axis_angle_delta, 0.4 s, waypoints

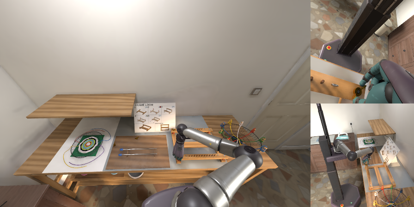R 380 -120 82, 16 -8 -98, -90 40 -18, 13, tips 15 27 125, 15 67 125, 6 43 74, -10 40 66, -21 39 60. Base. Camera 28 135 887, 78 -15 -60, -19 -98 0

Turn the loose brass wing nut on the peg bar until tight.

position: 0.1 0.0 0.0; rotation: 0.01 0.00 -1.00 46.3; gripper: 1.3; thumb: 0.1 0.1 -0.1; index: 0.0 0.0 0.0; middle: 0.0 0.0 0.0; ring: 0.0 0.0 0.0; little: 0.0 0.0 0.0
base: 0.0 0.0 0.0
